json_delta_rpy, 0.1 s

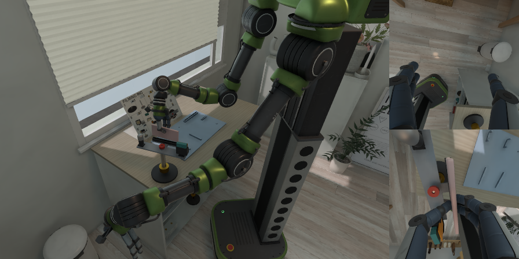R 526 -98 1080, -14 -5 -99, -40 -91 10, 2, tips 0 -11 145, 12 9 147, -12 9 146. L 671 437 1020, 9 3 -100, 79 -61 6, 126, tips 0 75 145, 12 -74 147, -12 -74 147. Base. Camera 465 862 1803, -7 -79 -60, -100 9 1

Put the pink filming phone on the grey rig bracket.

{"right": {"position": {"x": -0.5, "y": 0.2, "z": -2.8}, "rotation": {"roll": -0.5, "pitch": -0.4, "yaw": 0.0}, "grip": 0.00}}
